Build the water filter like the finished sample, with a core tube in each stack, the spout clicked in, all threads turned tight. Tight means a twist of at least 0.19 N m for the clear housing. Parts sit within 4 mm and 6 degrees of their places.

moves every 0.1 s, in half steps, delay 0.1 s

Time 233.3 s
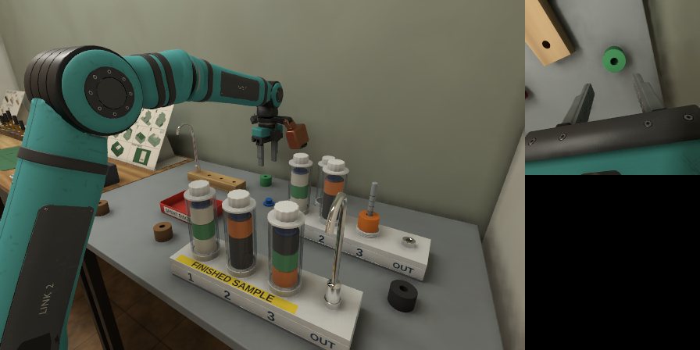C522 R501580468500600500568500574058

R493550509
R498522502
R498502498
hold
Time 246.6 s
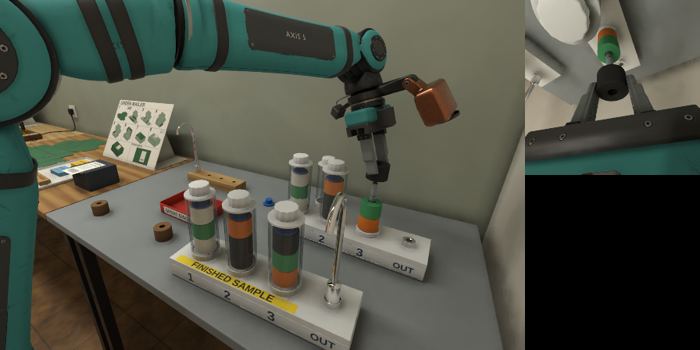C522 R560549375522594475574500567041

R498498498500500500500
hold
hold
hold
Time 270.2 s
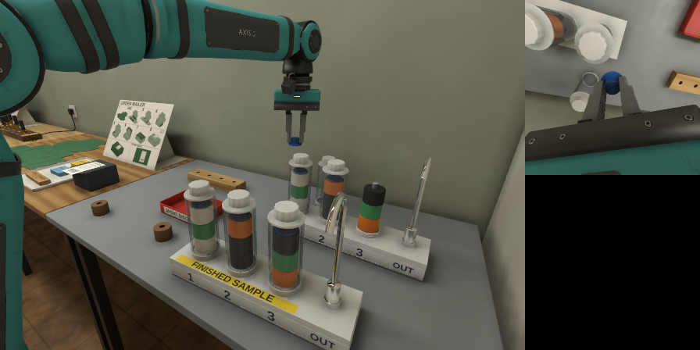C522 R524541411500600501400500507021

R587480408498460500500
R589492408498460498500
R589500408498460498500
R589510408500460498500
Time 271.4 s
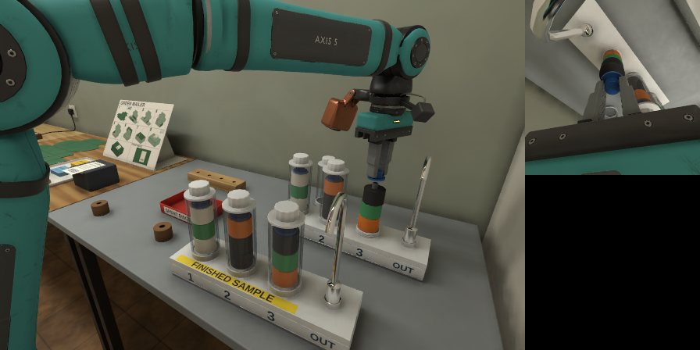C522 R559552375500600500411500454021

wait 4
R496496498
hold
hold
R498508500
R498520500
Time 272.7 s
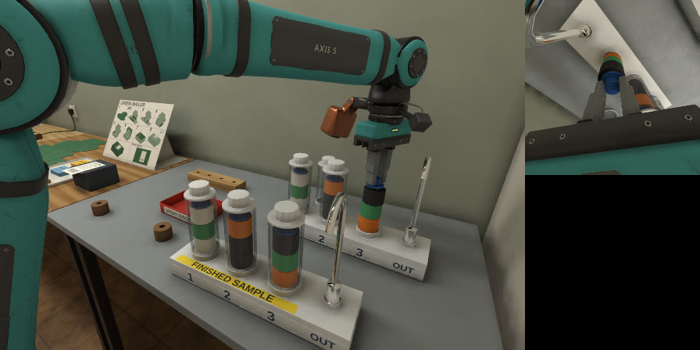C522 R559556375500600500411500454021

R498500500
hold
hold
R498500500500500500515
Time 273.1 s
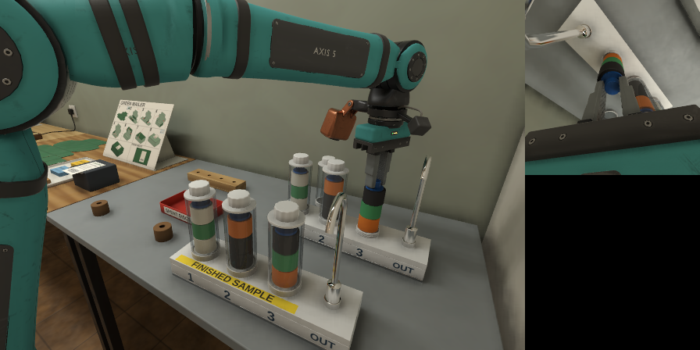C522 R559557375500600500411500454021

hold
hold
hold
R496478498
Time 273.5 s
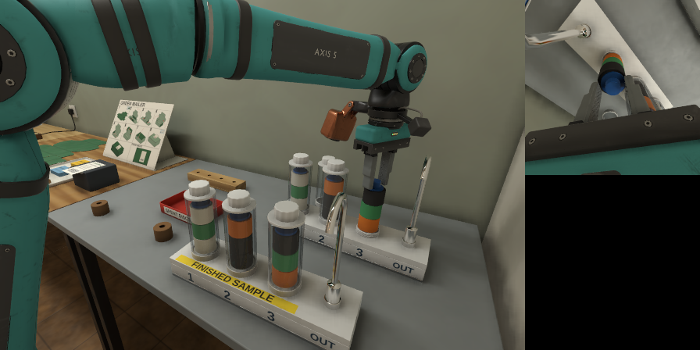C522 R559557375500600500411500454036

R496448500
R495426514500496500500
R488422541500488500500
R483440577500480500516
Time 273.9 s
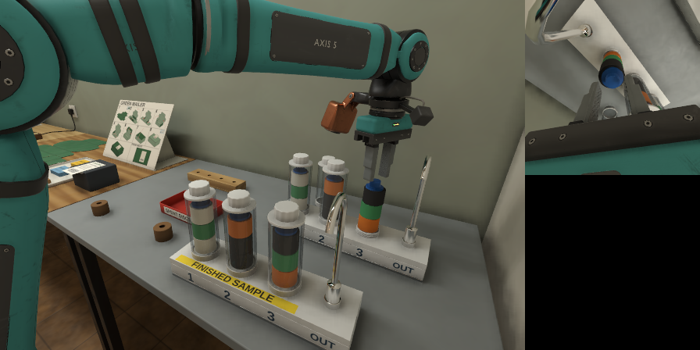C522 R559549376500600500412500453036

R474462606500472500500
R470482624500466500500
R469498632500464500500
R469506632502464500500
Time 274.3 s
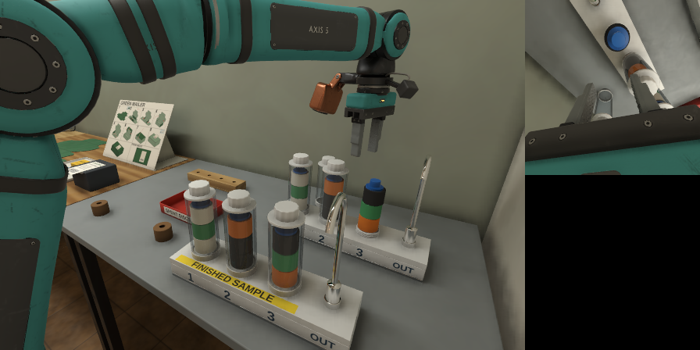C522 R555543394500600500421500439052

R469516632502464500500
R470524628502464500500
R470536626500464500500
R474546606500470500500
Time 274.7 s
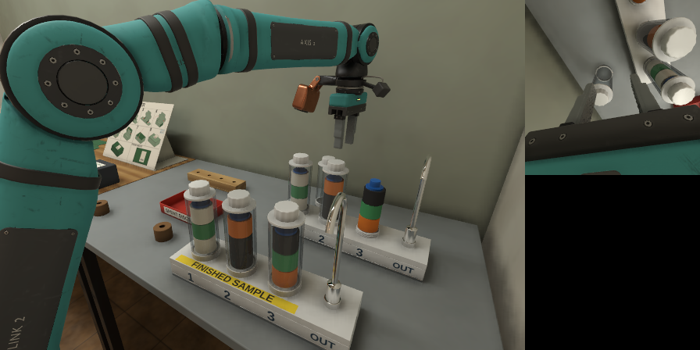C522 R550546417500600500436500423052

R481554574500480500500
R488546539502490500500
hold
R496508504
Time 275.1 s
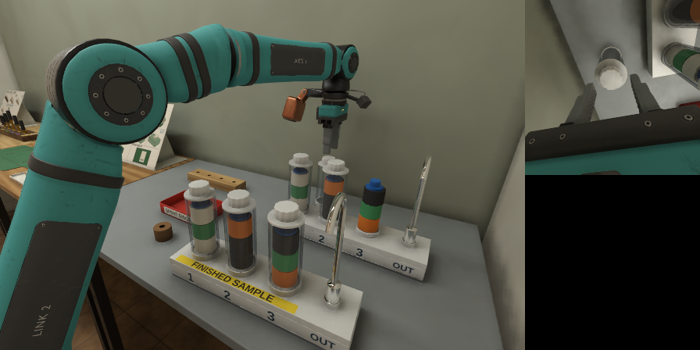C522 R548555430500600500446500416052

hold
hold
hold
R498510500
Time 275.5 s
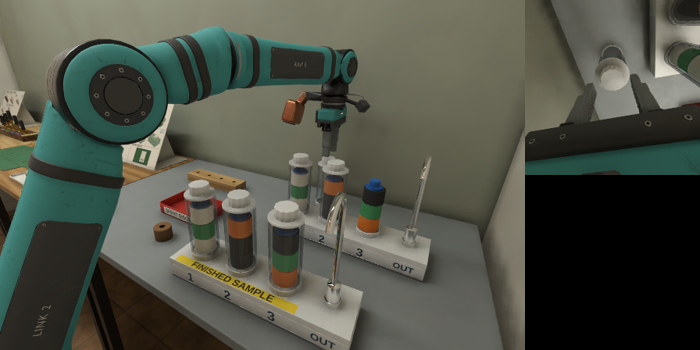C522 R547556430500600500446500416052

R498522498
R498530498
R496526498
R496518500
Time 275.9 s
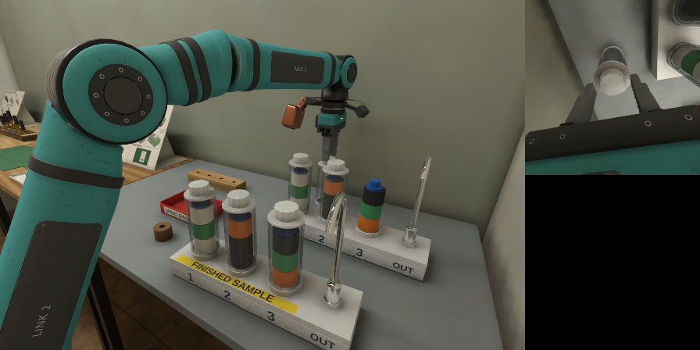C522 R548561430500600500446500416052

R498510500500500500460
R498504500500500500460
R498502500500500500460
hold
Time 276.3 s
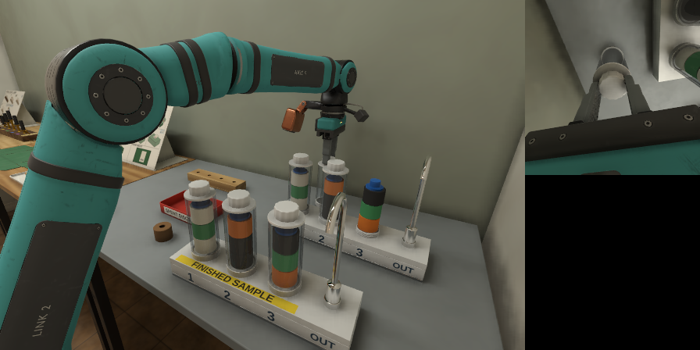C522 R548562430500600500446500416036

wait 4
R498496498
R498470498
R499436494500498498500
R499396488500496498500
R500374480500494500500
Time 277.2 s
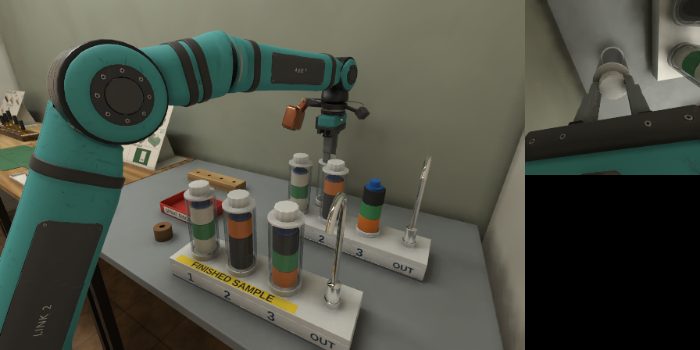C522 R548557430500600500446500416036

R503368468500492500500
R506372456500490500500
R510378443500486498500
R513386429500482500500
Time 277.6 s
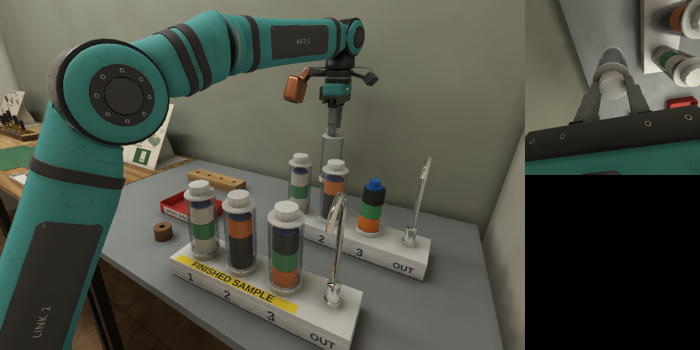C522 R549535424500600500451500413036

R514396417500478500500
R517406405500474500500
R518418395500472500500
R521430387498470498500
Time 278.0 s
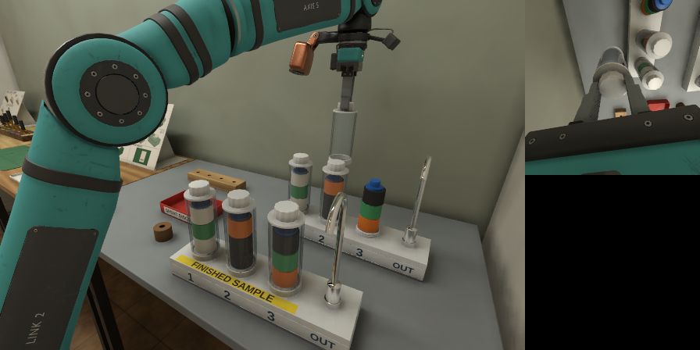C522 R552517410500600501463501407036

R524450380498468500500
R524464376498466500500
R524486376500466500500
R521508384500470498500
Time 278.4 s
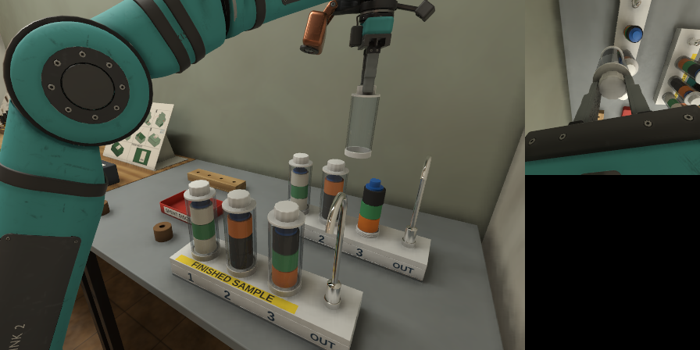C522 R556509389499600501483500402036

R514532413498478498500
R507544448498488500500
R502536480498494500500
hold
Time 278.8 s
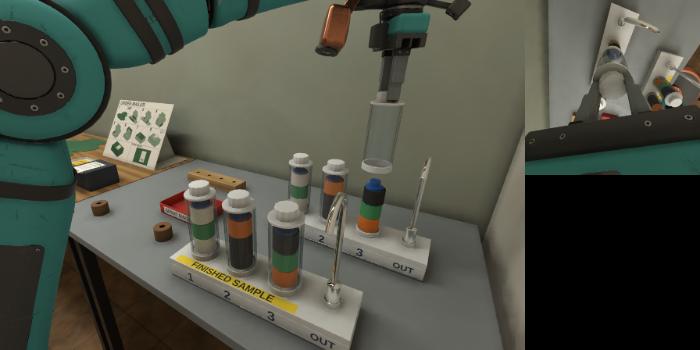C522 R559514375500600500495500400036

hold
hold
hold
R496514500
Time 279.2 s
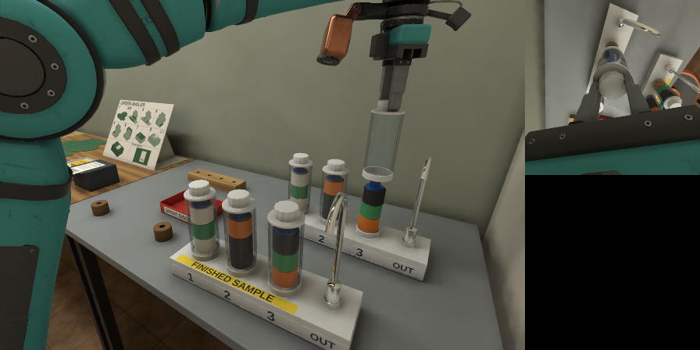C522 R559516375500600500496500400036

R496534500500496500500
R494558497500488500500
R496570498500478500500
R496578498500470500500
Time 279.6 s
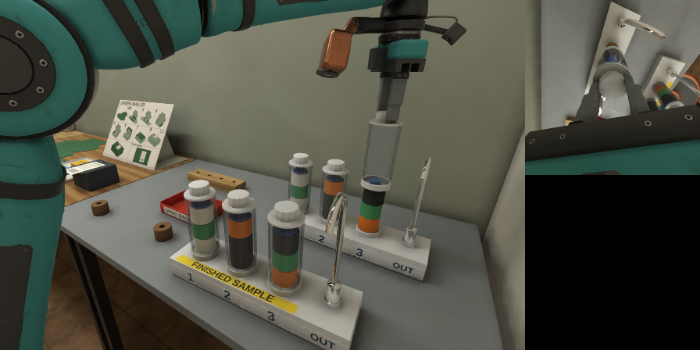C522 R559525375500600500502500400036

R496582500500468500500
R496584500500468500500
R496582500500468500500
R498568498500474500500
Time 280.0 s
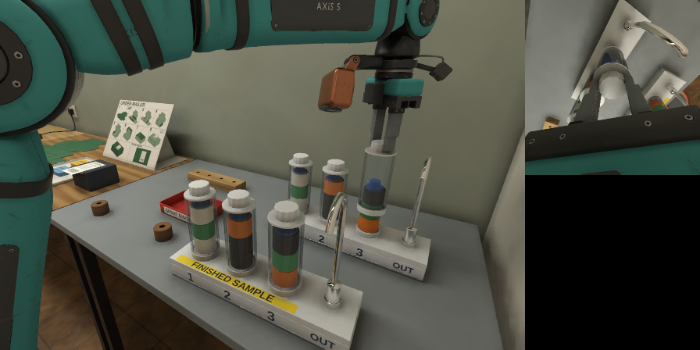C522 R559540375500600500521500402036

R498554498500480500500
R498538498500488500500
R496528500500502500500
R496514500500542500500
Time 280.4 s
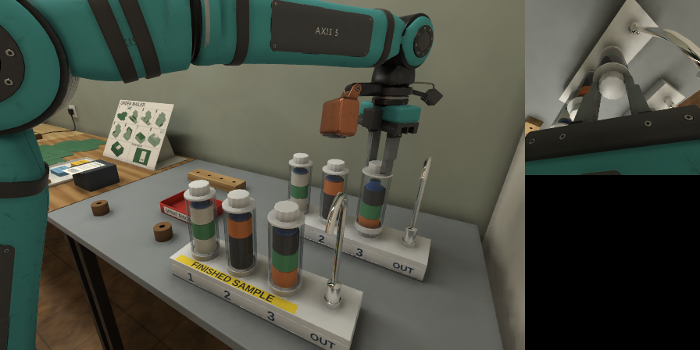C522 R559548375500600500530500405037

R496506498500586500500
R496504496500618500500
R496504496500628500500
R496504496500630500500
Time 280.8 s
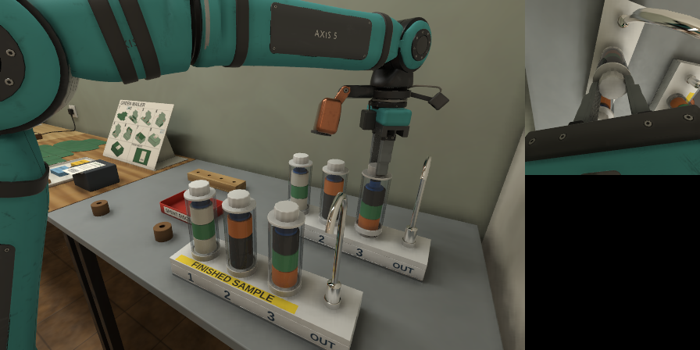C522 R559549375500600500472500404036

R496504496500632500500
R496504496502632500500
R496504496502632500500
R496504496500630500500
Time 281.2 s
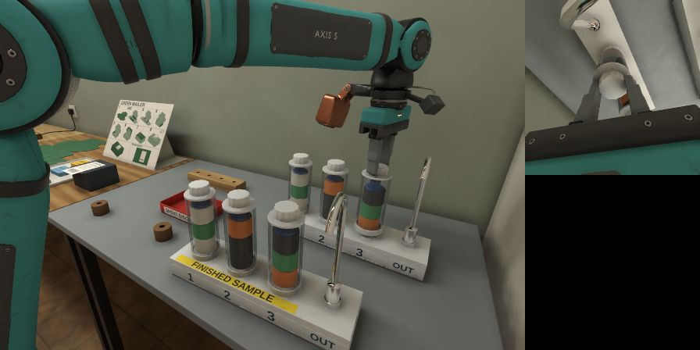C522 R559549375500600500413500452036

R496504496500632500500
R494504495500632500500
R494504495500632500500
R494504495500630500500
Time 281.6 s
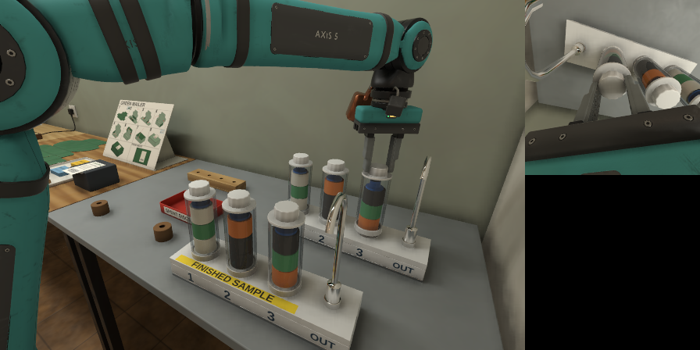C522 R559549375500600501404500528036

R494504495498630500500
R494504495498632502500
R494504495498632502500
R494504495500632502500
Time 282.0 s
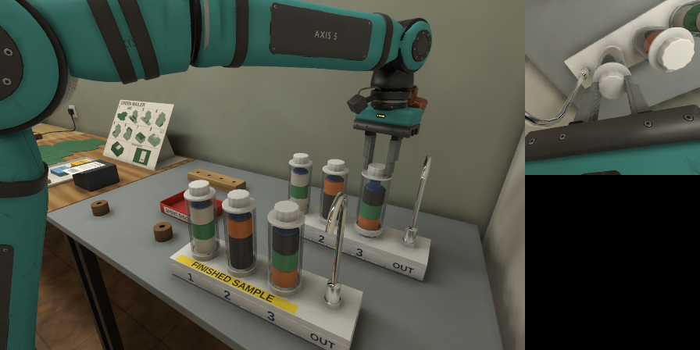C522 R559549375501600501451500587036

R494504495500632502500
R494502495500632502500
R494502495500632502500
R496502496500630502500
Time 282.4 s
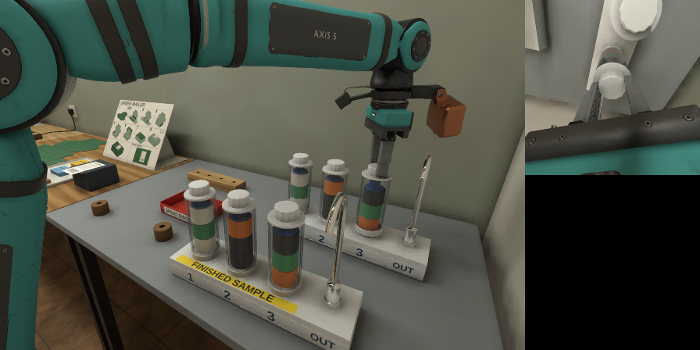C522 R559549375501600500528499596036

R496502498500630502500
R496502498500630502500
R496502498500632502500
R494502495502632500500
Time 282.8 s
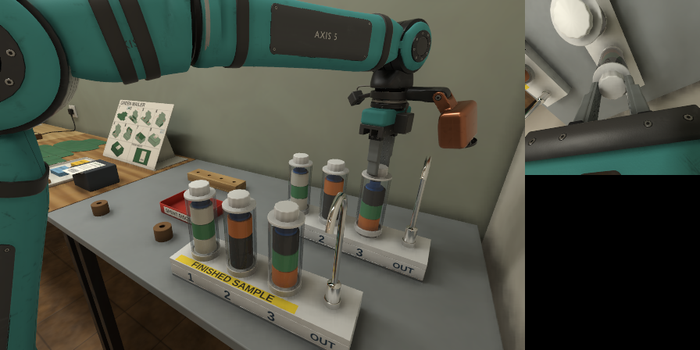C522 R559549375500600500587500549036

R494502495500632500500
R494502495500632500500
R496502498500632502500
R496502498500632502500
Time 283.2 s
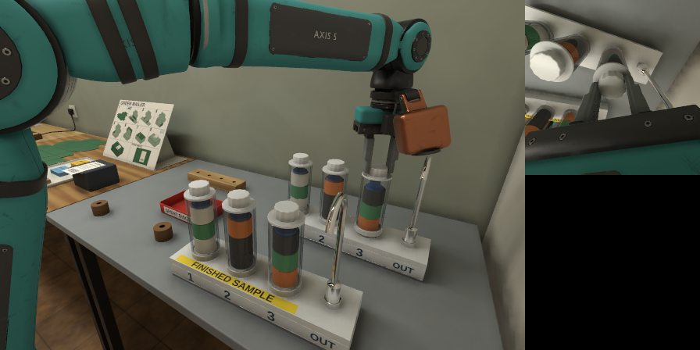C522 R559549375500600500596500473036

R496502498500624502500
R496502496500588502500
R496502496500548502511
R496502496500518502500
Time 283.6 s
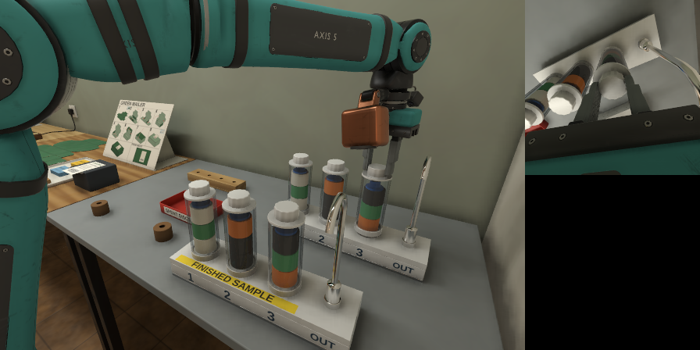C522 R559550375500600500566500425047

R496500498500508500500
hold
hold
hold
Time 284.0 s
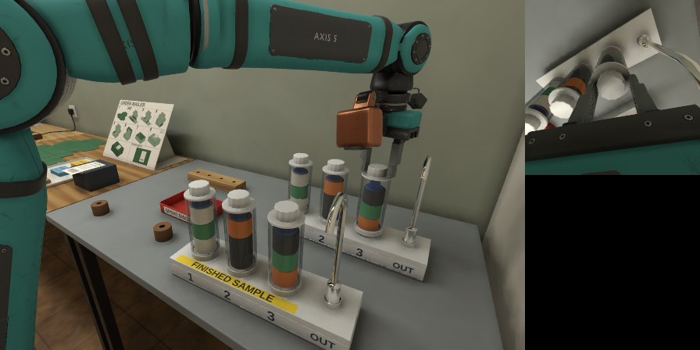C522 R559550375500600500563500422047

R498496500
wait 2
R498496500
R498496500500492500500
R498496500500454500500
R498496500500410500500
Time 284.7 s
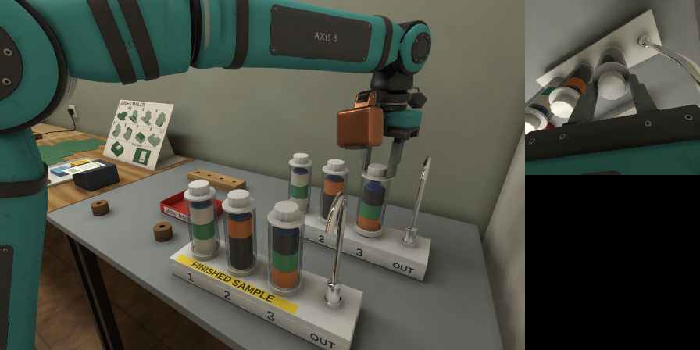C522 R559550375500600500568500427047

R498496500500376500500
R498498500500364500500
R498498500500362500500
R496498498500362498500
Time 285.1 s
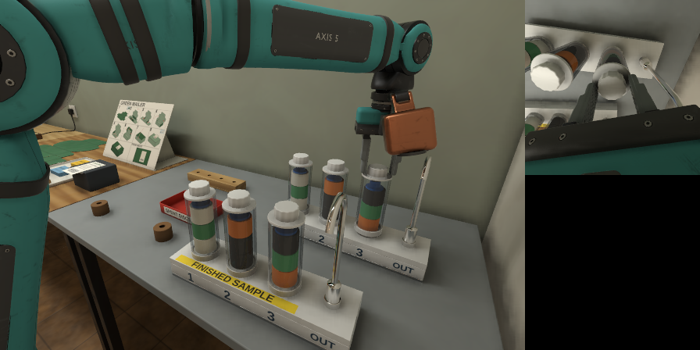C522 R559550375499600500600501496047

R496496498500362498500
R496496498500362498500
R498496500500362500500
R498498500500362500500
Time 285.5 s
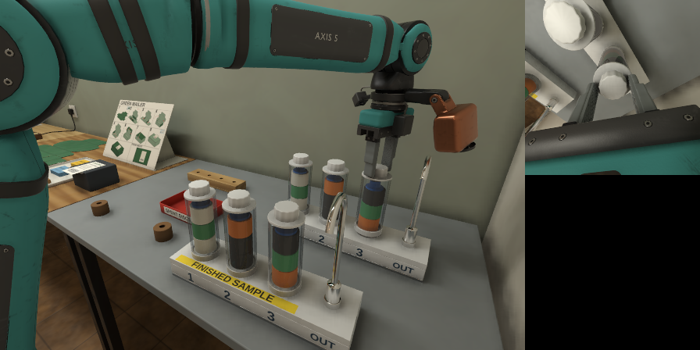C522 R559550375500600500570500571047

R498496500500362500500
R496496498500362498500
R496496498502362498500
R496498498502362500500
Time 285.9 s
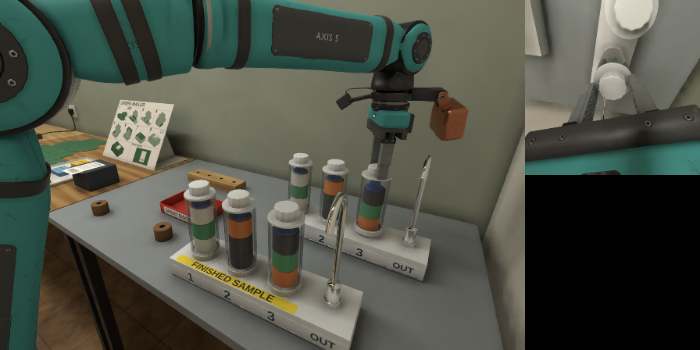C522 R559550375500600500494500600047

R498496500500362500500
R498498500500364500500
R498496500500362500500
R496496498500362500500
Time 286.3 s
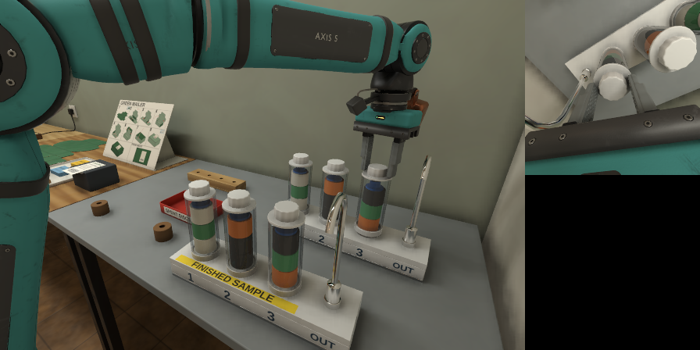C522 R559550375500600500423500563047

R498496498500362500500
R498498500502362500500
R498498500502364500500
R498498500500362500500
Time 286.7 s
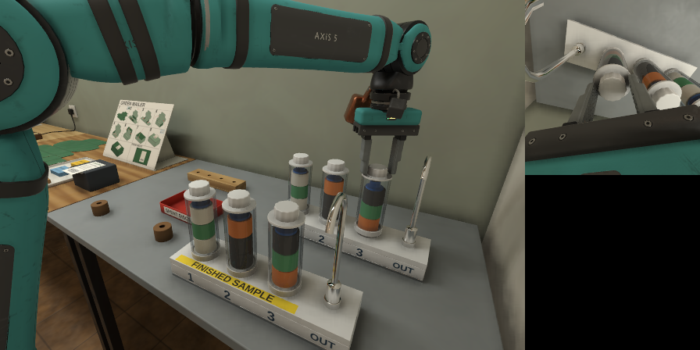C522 R559550375500600500401500485047

R496496500500362500500
R496496500500362500500
R498496498500362500500
R498496498500362500500
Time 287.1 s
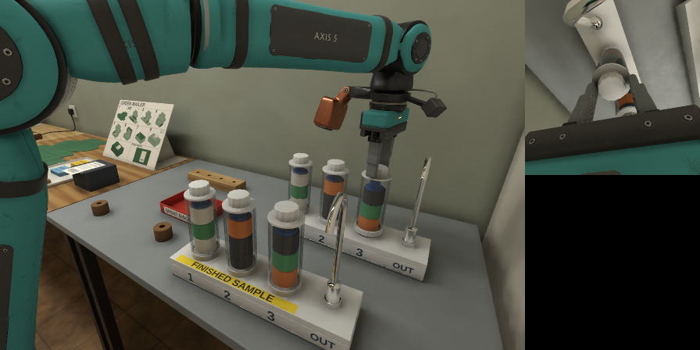C522 R559550375500600501445501417047

R498498500498362500500
R498498500498370500500
R498498500498408500500
R498496498500450500460
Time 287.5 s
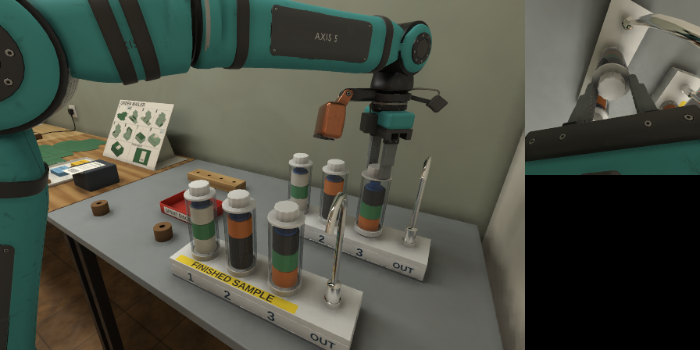C522 R559550375500600500518500402047

R496496500500484500460
R496496498500494500462
hold
hold
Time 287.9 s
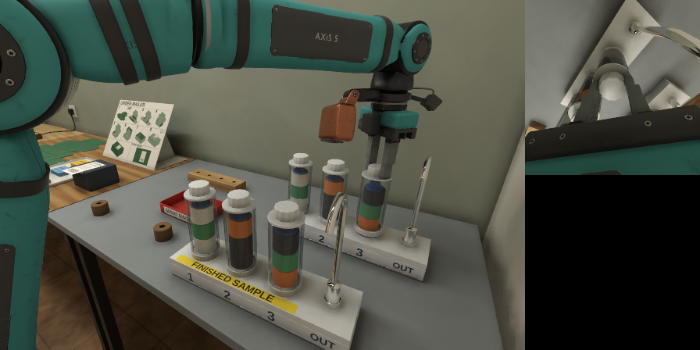C522 R559550375500600500527500404037

hold
R496496498500546500500
R496496498500594500500
R496498498500630500500
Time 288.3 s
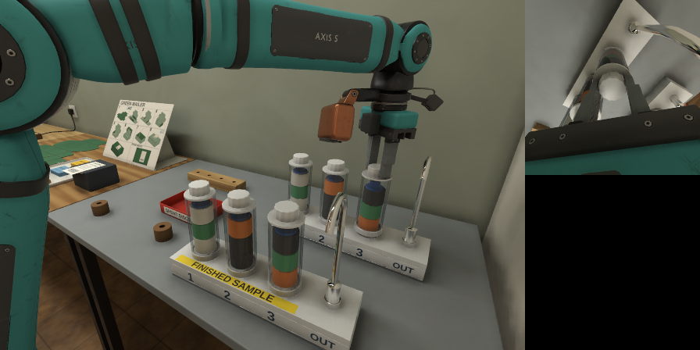C522 R559550375500600500505500400036

R496498498500638500500
R496498498500640500500
R496498498500640500500
R496498498500640500500
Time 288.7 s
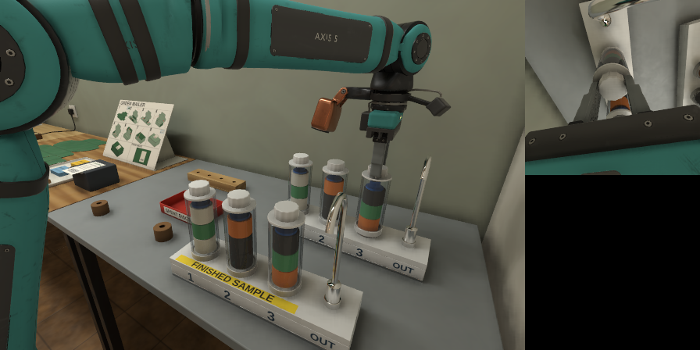C522 R559550375500600500430500429037

R496498498500640500500
R496498498500640500500
R496498498500640500500
R496498498500640500500
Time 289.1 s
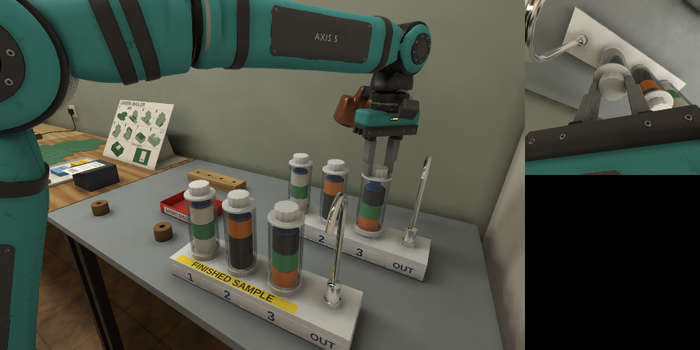C522 R559550375500600500400500503036

R496498498500642500500
R496498498500642500500
R496498498500640500500
R496498498500640500500
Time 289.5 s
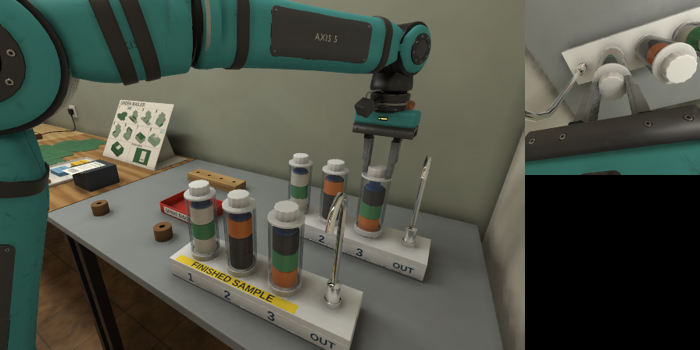C522 R559550375500600500436500577036

R496498498500640500500
R496498498500640500500
R496498498500640500500
R496498498500640500500
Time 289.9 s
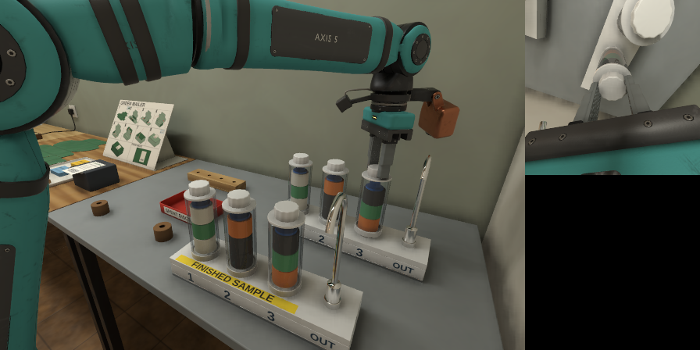C522 R559550375500600500513500599036

R496498498500640500500
R496498498500640500500
R496498498500640500500
R496498498500640500500
